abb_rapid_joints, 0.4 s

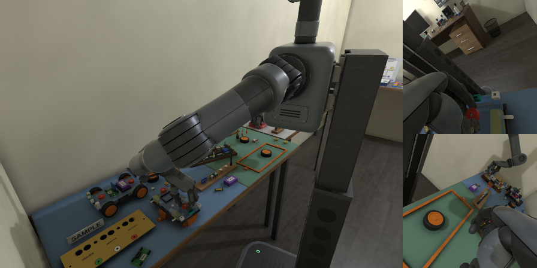R joints -41 54 19 127 93 -79 -80, 268 -370 121, 0 1 -100, 12 99 1, 31, tips 17 14 109, 27 79 110, 6 44 75, -13 40 67. L joints 32 73 -65 90 -81 86 33, 337 311 67, 0 -1 -100, 97 25 0, 14, tips 16 -32 123, 25 -64 124, 6 -61 124, -13 -41 58. Torso joints 787. Base. Camera -37 802 632, 46 -78 -42, -87 -49 -4
T_ROB_R: MoveAbsJ [-41.2,53.6,19.1,127.3,93.4,-78.8,-80.0], vmax, fine, tool0;
T_ROB_R: g_MoveTo 31.4;
T_ROB_R: Set_thumb [17.1,13.7,109.2];
T_ROB_R: Set_index [26.9,79.1,110.1];
T_ROB_R: Set_middle [5.6,44.0,74.8];
T_ROB_R: Set_ring [-13.1,40.2,66.7];
T_ROB_L: MoveAbsJ [32.0,72.7,-65.5,90.2,-81.4,86.3,32.9], vmax, fine, tool0;
T_ROB_L: g_MoveTo 13.9;
T_ROB_L: Set_thumb [16.4,-32.3,123.0];
T_ROB_L: Set_index [25.1,-64.0,124.4];
T_ROB_L: Set_middle [5.6,-61.4,124.0];
T_ROB_L: Set_ring [-13.4,-41.0,58.2];
Set_torso [787.3];
Set_base [0.0,0.0,0.0];

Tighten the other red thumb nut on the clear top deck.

T_ROB_R: MoveAbsJ [-41.2,53.6,19.1,127.3,93.4,-78.8,-79.9], vmax, fine, tool0;
T_ROB_R: Set_thumb [17.0,13.2,109.2];
T_ROB_R: Set_index [27.0,79.3,110.9];
T_ROB_R: Set_middle [5.6,44.0,74.9];
T_ROB_R: Set_ring [-13.2,40.2,66.7];
T_ROB_L: MoveAbsJ [33.8,71.6,-67.0,91.0,-85.4,88.3,29.2], vmax, fine, tool0;
T_ROB_L: g_MoveTo 0.4;
T_ROB_L: Set_thumb [25.3,-80.0,93.2];
T_ROB_L: Set_index [23.0,-37.3,112.9];
T_ROB_L: Set_middle [5.6,-38.5,110.7];
T_ROB_L: Set_ring [-13.3,-41.4,57.1];
